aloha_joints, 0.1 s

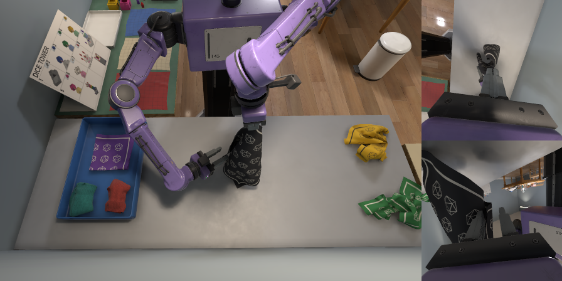R joints 86 32 57 71 28 -93 -95, 467 -65 922, -49 84 -24, -86 -51 0, 34. L joints 143 -8 46 55 109 122 87, 513 3 1244, 2 17 -98, 100 -4 1, 2. Torso joints 775. Base. Camera 786 -124 1757, -42 2 -91, 8 100 -1
[2.504, -0.146, 0.810, 0.964, 1.905, 2.130, 1.521, 0.02, 1.501, 0.567, 1.000, 1.233, 0.491, -1.615, -1.655, 0.36, 0.775, 0.000, 0.000, 0.000]

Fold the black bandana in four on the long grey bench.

[2.504, -0.146, 0.810, 0.964, 1.905, 2.131, 1.521, 0.00, 1.502, 0.568, 0.999, 1.241, 0.488, -1.608, -1.659, 0.36, 0.775, 0.000, 0.000, 0.000]
